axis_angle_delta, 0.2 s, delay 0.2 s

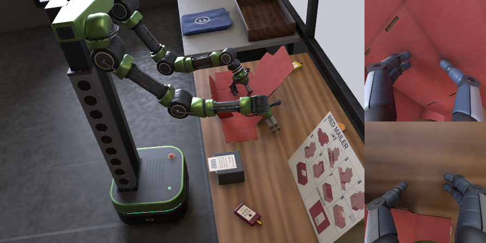R 754 -213 31, 39 9 -91, 17 -99 -2, 72, tips 0 -45 145, 12 44 146, -12 44 146. L 631 38 23, 1 3 -100, 75 -66 -1, 59, tips 0 39 146, 12 -37 146, -12 -38 147. Base. Camera 518 -1466 1235, -11 74 -67, 99 2 -15

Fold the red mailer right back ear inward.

right position: -5.7 -0.6 2.3; rotation: 0.65 -0.31 0.69 6.4; gripper: 7.3; thumb: 0.0 -0.1 0.0; index: 0.0 0.0 0.0; middle: 0.0 0.0 0.0
left position: 0.0 0.0 -1.3; rotation: -0.05 0.20 0.98 1.1; gripper: 6.0; thumb: 0.0 0.0 0.0; index: 0.0 0.0 0.0; middle: 0.0 0.0 0.0
base: 0.0 0.0 0.0
